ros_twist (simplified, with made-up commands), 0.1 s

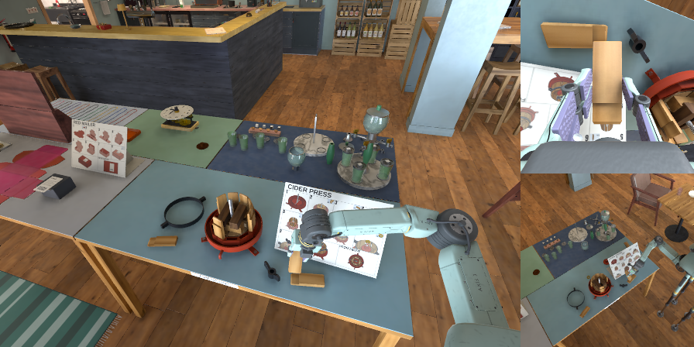R 521 467 148, 25 22 -94, -26 95 15, 41. Base. Camera -54 393 952, 74 25 -62, 29 -95 -4

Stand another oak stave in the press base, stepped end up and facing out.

twist: {linear: {x: 0.006, y: 0.241, z: 0.021}, angular: {x: -0.02, y: -0.45, z: 0.03}}
gripper: {position: 0.032}
cmd_vel: {linear: {x: 0.000, y: 0.000}, angular: {z: 0.00}}
